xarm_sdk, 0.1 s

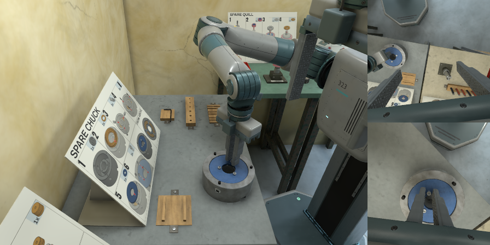R 520 -26 80, 0 0 -100, -30 96 0, 17. L 527 221 414, 0 0 -100, 0 100 0, 128. Base. Camera 846 473 648, -25 -76 -59, -95 32 0
right.set_servo_cartesian([519.8, -25.6, 80.5, 179.9, -0.1, -162.8])
right.set_gripper_position(110)
left.set_servo_cartesian([527.3, 221.1, 414.2, 180.0, -0.1, -179.9])
left.set_gripper_position(850)
base.move(0.0, 0.0, 0.0)

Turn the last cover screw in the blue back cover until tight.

right.set_servo_cartesian([519.5, -25.5, 79.6, 179.9, -0.2, -124.8])
left.set_servo_cartesian([527.3, 221.2, 413.8, 180.0, -0.1, -179.9])
